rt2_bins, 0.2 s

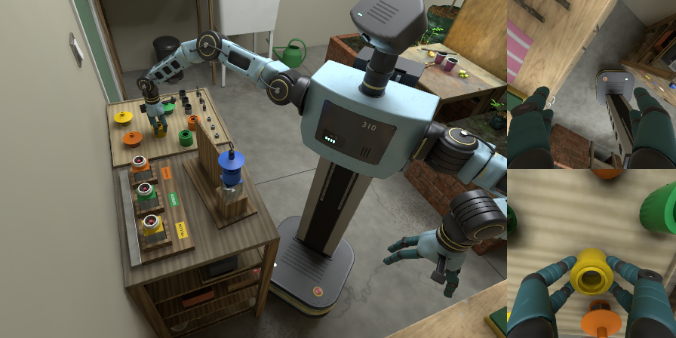R 167 -747 864, 0 0 -100, 48 88 0, 38, tips 19 -27 130, 19 27 130, -19 27 131, -19 -27 130. L 341 277 1069, 0 0 -100, 0 -100 0, 112, tips 19 66 131, 19 -66 131, -19 -66 131, -19 66 131. Base. Camera 812 89 1708, -59 -33 -74, -54 84 5

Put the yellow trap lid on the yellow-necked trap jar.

0 128 128 128 128 128 128 203 128 119 133 128 140 138 128 140 138 128 116 138 128 128 128 128 128 128 0 128 128 128 128 128 128 128 128 128 128 128 128 128 128 128
